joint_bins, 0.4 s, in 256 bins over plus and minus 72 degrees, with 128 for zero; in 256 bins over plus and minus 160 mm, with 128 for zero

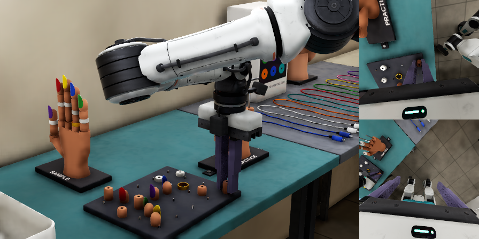R joints 116 5 -85 88 115 -98 86, 370 45 348, 0 0 -100, -1 -100 0, 128. L joints -28 73 7 130 -115 84 -2, 278 379 34, 0 0 -100, -61 -79 0, 17. Torso joints 375. Camera -824 390 553, 94 8 -32, 8 -100 0

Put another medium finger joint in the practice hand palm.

128 128 128 128 128 128 128 255 127 130 137 131 135 133 129 0 128
